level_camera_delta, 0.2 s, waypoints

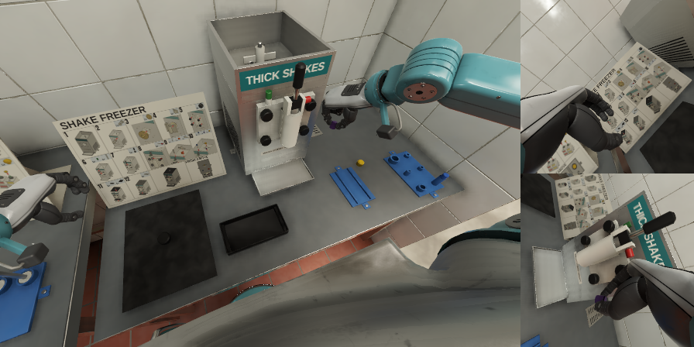R 193 341 399, 16 95 28, -81 -4 59, 4, tips 16 32 124, 16 57 126, 7 45 63. L -392 374 186, -6 95 31, 17 31 -93, 36, tips 16 -21 124, 24 -72 125, 6 -72 125. Base. Camera 1343, 0 82 57, 100 0 0

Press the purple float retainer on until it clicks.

R499447514506488496496t501509497i502491497m500500500 L500500500500500500501t500500500m500500500
